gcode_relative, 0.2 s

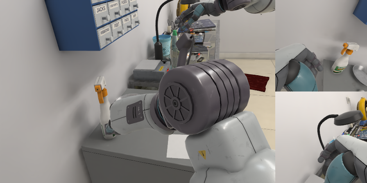R 684 -433 266, 76 24 -60, 36 -93 8, 69, tips 22 13 153, 34 100 155, 9 103 155. L 679 203 177, 10 -70 -71, -95 -27 13, 69, tips 22 -13 153, 30 -102 155, 6 -103 154. Camera 529 572 468, 34 -81 -47, -94 -33 -11

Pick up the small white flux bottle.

T1 G91 G1 X10.3 Y6.1 Z-4.3 A-3.7 B0.6 C5.2 S51.1
T1 M100 (thumb) 0.0 4.5 0.1
T1 M100 (index) 0.0 -6.8 0.1
T1 M100 (middle) 0.0 -7.8 0.0
T2 G91 G1 X0.2 Y-21.2 Z-5.6 A4.5 B-3.6 C-6.1 S57.3
T2 M100 (thumb) 0.0 -1.4 0.0
T2 M100 (index) 0.0 -0.1 0.0
T2 M100 (middle) 0.0 -3.0 0.0
